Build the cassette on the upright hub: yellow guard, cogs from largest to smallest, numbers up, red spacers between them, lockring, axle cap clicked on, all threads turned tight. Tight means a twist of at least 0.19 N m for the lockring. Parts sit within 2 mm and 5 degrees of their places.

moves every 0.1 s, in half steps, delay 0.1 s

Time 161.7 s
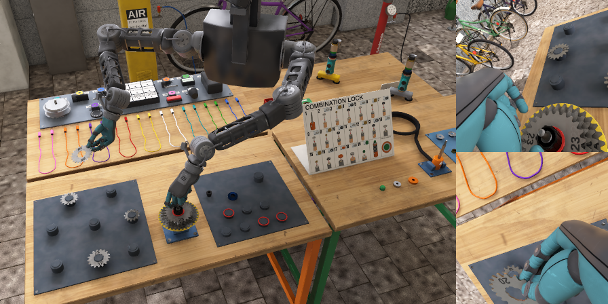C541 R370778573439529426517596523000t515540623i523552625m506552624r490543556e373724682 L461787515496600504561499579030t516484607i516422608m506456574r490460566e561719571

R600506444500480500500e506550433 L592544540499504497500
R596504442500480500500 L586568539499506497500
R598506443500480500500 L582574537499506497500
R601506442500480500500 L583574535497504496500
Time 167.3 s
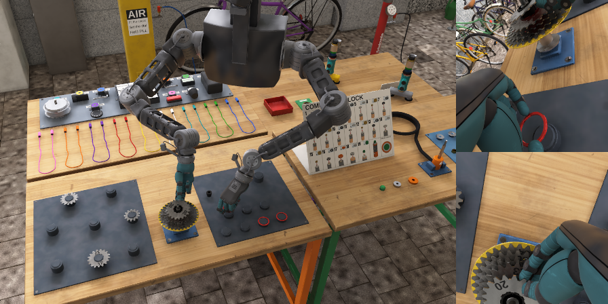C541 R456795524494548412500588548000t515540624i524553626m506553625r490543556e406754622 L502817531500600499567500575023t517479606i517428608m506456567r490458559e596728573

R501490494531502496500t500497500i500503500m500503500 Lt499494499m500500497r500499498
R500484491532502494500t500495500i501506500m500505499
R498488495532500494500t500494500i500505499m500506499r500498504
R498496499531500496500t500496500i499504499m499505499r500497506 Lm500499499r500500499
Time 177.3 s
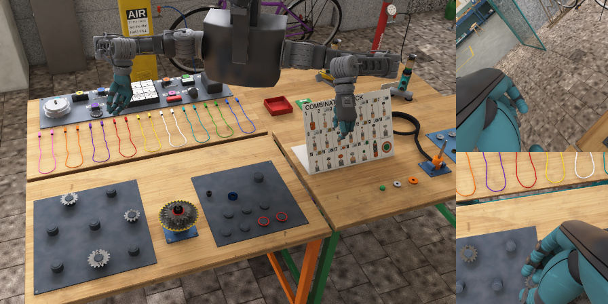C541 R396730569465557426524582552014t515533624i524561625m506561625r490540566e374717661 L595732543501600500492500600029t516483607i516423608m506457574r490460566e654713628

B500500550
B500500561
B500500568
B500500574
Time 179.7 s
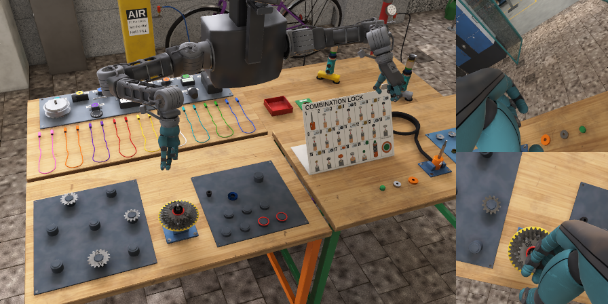C541 R443751514495558418503582558014t515533624i524561625m506561625r490540566e391720603 L648732596500600500445500584029t516483607i516423608m506457574r490460566e659713700

R433578465500512500500
R433578465500512500500
R433578465498512499500
R435580466498514499500
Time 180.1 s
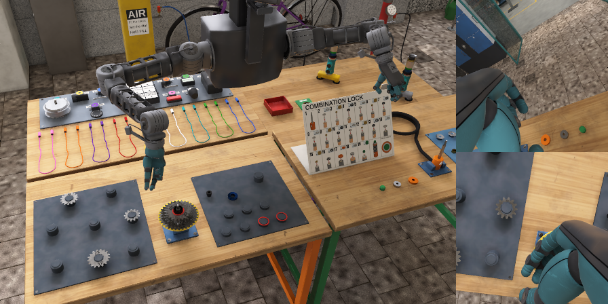C541 R429767507488558419509582557014t515533624i524561625m506561625r490540566e390721606 L648732596500600500445500584029t516483607i516423608m506457574r490460566e659713700

R435578466500514500500
R435578464500512500500
R435578464499512502500
R435578466499512502500
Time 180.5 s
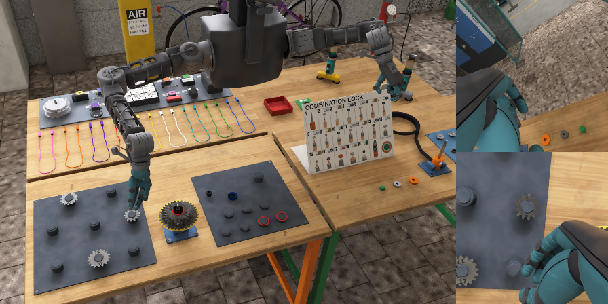C541 R415784499480557421514582556014t515533624i524561625m506561625r490540566e391724604 L648732596501600500445500584029t516483607i516423608m506457574r490460566e659713700

R435578466500512500500
R435576466500512500500
R442570469500512500500e522520471
R449562473500510500500
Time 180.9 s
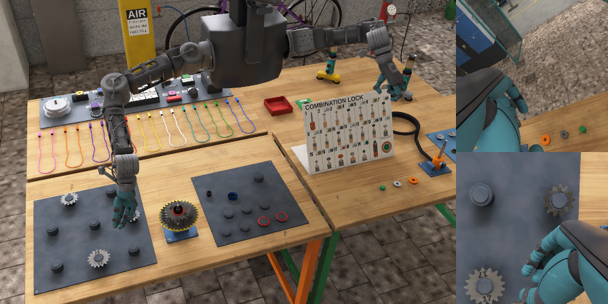C541 R401800493473558423519582555014t515533624i524561625m506561625r490540566e395729598 L648732596501600500445500584029t516483607i516423608m506457574r490460566e659713700

R458548476498508499500
R466540482500506500500
R482522491499504502500
R495508497
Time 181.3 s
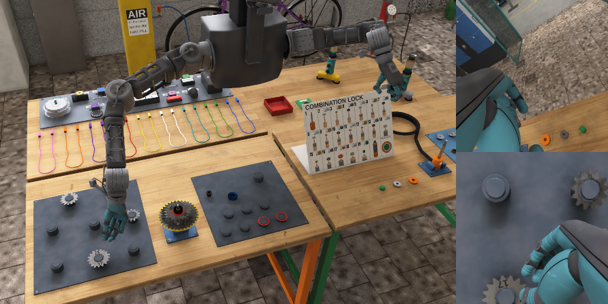C541 R394808489470557424521582553014t515533624i524561625m506561625r490540566e399733594 L648732596501600500445500584029t516483607i516423608m506457574r490460566e659713700

hold
hold
R498512495
R497526489
R497536485
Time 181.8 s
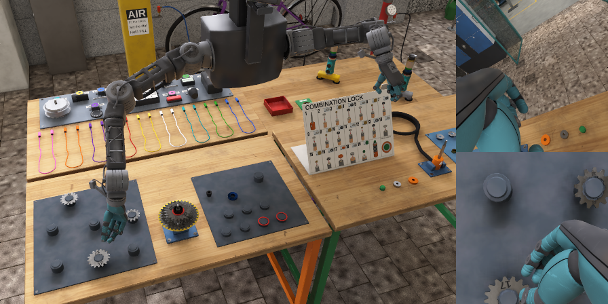C541 R394810488470557424521582553014t515533624i524561625m506561625r490540566e400734593 L648732596501600500445500584029t516483607i516423608m506457574r490460566e659713700

R494534481t500505500i500496500m500496500
R492524480
R492514480t500505500i500495500m500496500
R495506488t500504500i499495500m500496500
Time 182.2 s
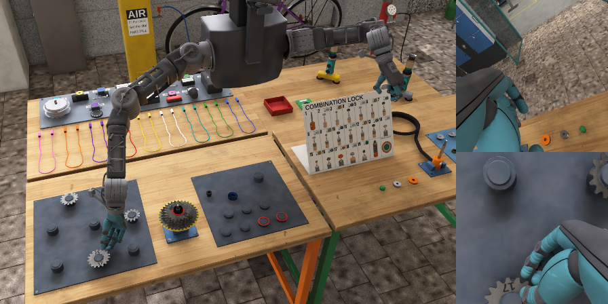C541 R392816484470557424521582553006t515537624i524558625m506558625r490540566e405738589 L648732596501600500445500584029t516483607i516423608m506457574r490460566e659713700

Rt500504500i499501500m500501500
Rt500501500i499500500m500501500
Rt501506498i499496499m500497499r500500499
Rt502512495i499491497m500492497r500500497
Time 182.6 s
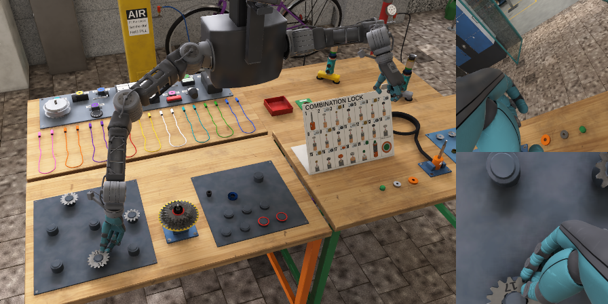C541 R392816483470557424521582553003t515540624i523557626m506558625r490540566e406738588 L648732596501600500445500584029t516483607i516423608m506457574r490460566e659713700

Rt502518493i498489496m499490496
R498498499494502503500t502517493m499492496r500500497
R500494500486502506500t502517493r500500497
R499490502480500508500m500492496
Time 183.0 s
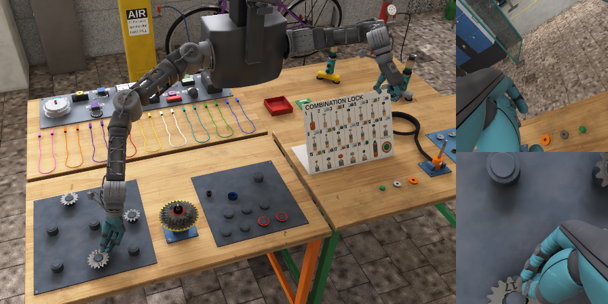C541 R392816483468554422520584550000t515542624i523554625m506555624r490540562e404738590 L648732596501600500445500584029t516483607i516423608m506457574r490460566e659713700

R499488502475500509500r500500497
R500484500472500510500m500493497
R500480500475500509500t502517493r500501497
R501474498484498505500
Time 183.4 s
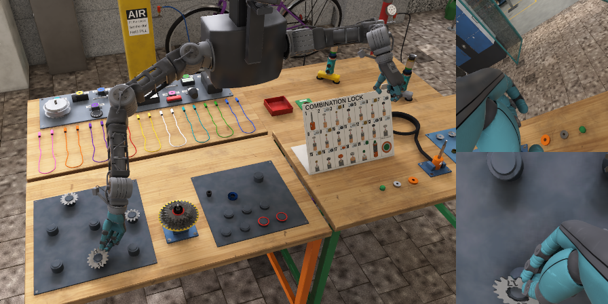C541 R392812483465537414514593535000t515541624i523553625m506553624r490540559e399735595 L648732596500600500445500584029t516483607i516423608m506457574r490460566e659713700

R501468498
R499462497i499492497r500501499
R498458499
R500460500
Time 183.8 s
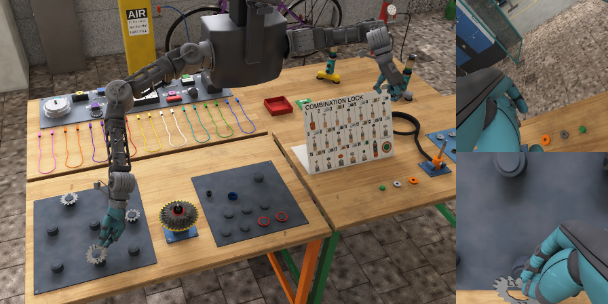C541 R392805482465533412512594530000t515541624i523553625m506554624r490542557e396733597 L648732596500600500445500584029t516483607i516423608m506457574r490460566e659713700

R500466500r500501499
R501480498
R500492500
hold
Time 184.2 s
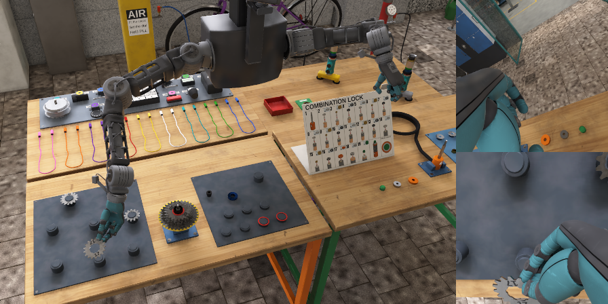C541 R392799482465533412512594530000t515541624i523553625m506554624r490543556e395731598 L648732596501600500445500584029t516483607i516423608m506457574r490460566e659713700

hold
R516494508500502500500
R535486519
R558478531500504500500
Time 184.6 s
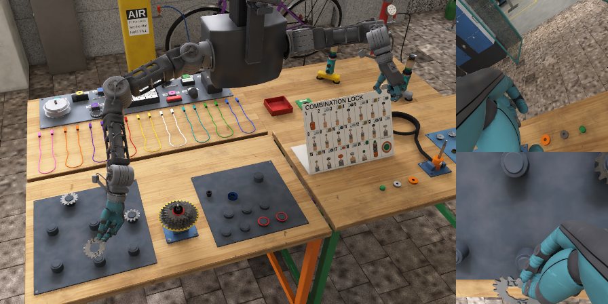C541 R394798484464533412513594530000t515541624i523553625m506554624r490543556e394730600 L648732596500600500445500584029t516483607i516423608m506457574r490460566e659713700

R573474541500506500500
R586468547498506499500
R591466550498506499500
R593466551500508500500
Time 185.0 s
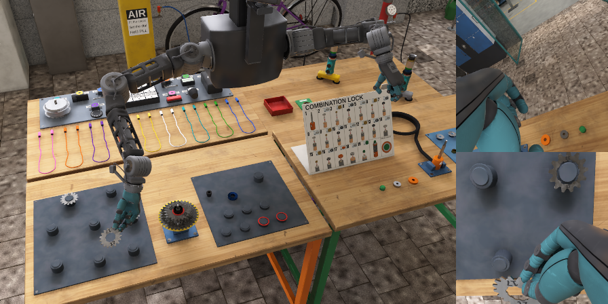C541 R409792492461532414514595529000t515541624i523553625m506554624r490543556e392728602 L648732596501600500445500584029t516483607i516423608m506457574r490460566e659713700

R594466549501508498500
R596466550501506498500
R593466551500506500500
R593472551500506500500e513502480
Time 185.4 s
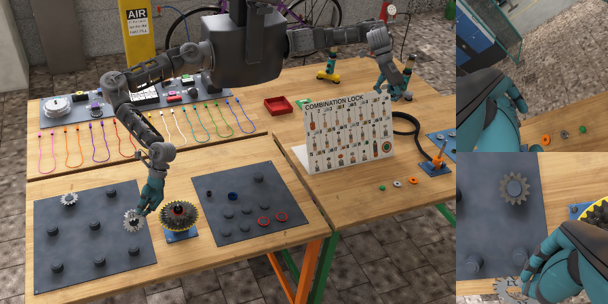C541 R429785503457533416516594529000t515541624i523553625m506554624r490543556e393728601 L648732596501600500445500584029t516483607i516423608m506457574r490460566e659713700

R596480550499506497500
R596492553498508499500
R595502552500508500500
R582516546
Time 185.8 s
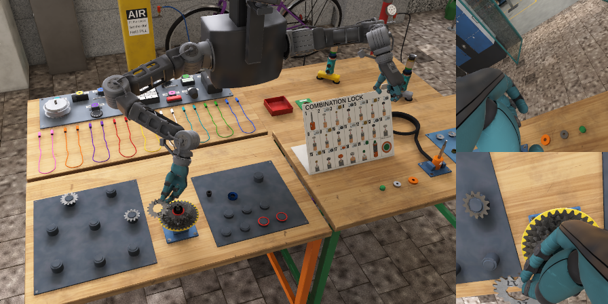C541 R448782514453532418518595527000t515541624i523553625m506554624r490543556e399731594 L648732596501600500445500584029t516483607i516423608m506457574r490460566e659713699

R562528533500504500500
R533538519
R511538506
R500526500
